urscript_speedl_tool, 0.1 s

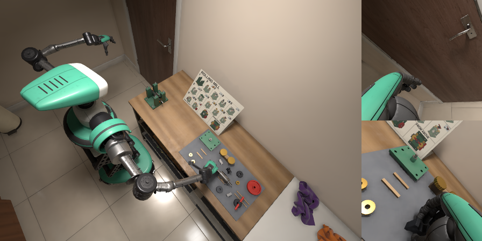R 262 1142 239, 5 100 -5, 64 0 77, 27, tips 15 26 124, 21 68 126, 4 68 126, -12 69 121, -28 71 109. L -467 929 1086, 7 98 20, -34 21 -92, 96, tips 15 12 123, 21 -106 124, 4 -106 125, -13 -107 122, -28 -104 102. Base. Camera 1187, 7 88 46, 100 -7 0

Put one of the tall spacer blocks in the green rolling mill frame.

speedl(in_tool([0.000, 0.000, 0.000, 0.00, 0.00, 0.00]), a=5) # right
rq_move(212) # right
set_thumb([0.000, 0.000, 0.000]) # right
set_index([0.000, 0.000, 0.000]) # right
set_middle([0.000, 0.000, 0.000]) # right
set_ring([0.000, 0.000, 0.000]) # right
set_little([0.000, 0.000, 0.000]) # right
speedl(in_tool([0.000, 0.000, 0.000, 0.00, 0.00, 0.00]), a=5) # left
rq_move(0) # left
set_thumb([0.000, 0.000, 0.000]) # left
set_index([0.000, 0.000, 0.000]) # left
set_middle([0.000, 0.000, 0.000]) # left
set_ring([0.000, 0.000, 0.000]) # left
set_little([0.000, 0.000, 0.000]) # left
set_base([0.000, 0.000, 0.00])
